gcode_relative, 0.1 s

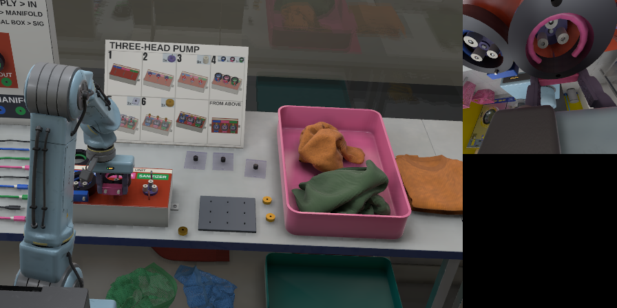R 405 -49 114, -18 0 -98, 2 -100 0, 49. Camera -809 -322 1177, 79 -3 -61, 1 -100 5

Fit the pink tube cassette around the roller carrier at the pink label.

G91 G1 X0.0 Y0.0 Z-4.1 A0.0 B0.0 C0.0 S39.6
